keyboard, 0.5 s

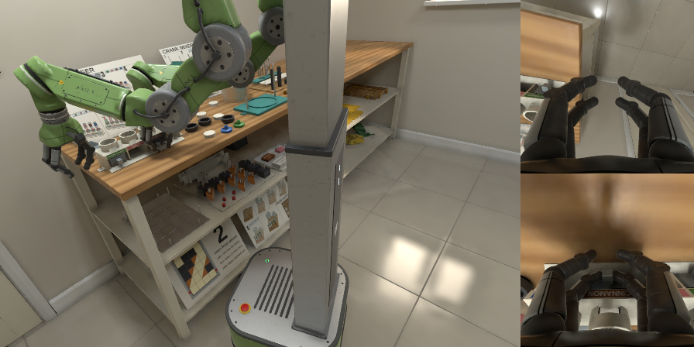R -410 458 977, -7 100 6, -66 0 -75, 27, tips 18 -22 147, 18 21 147, -18 14 145, -18 -13 145. L -553 375 709, -18 98 12, -53 0 -85, 29, tips 18 22 147, 18 -23 147, -18 -21 146, -18 21 146. Base. Camera 1333, -5 53 85, 100 9 0

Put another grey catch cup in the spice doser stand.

R> d49 s44 l1 L> x1 B 1 0 -0.1
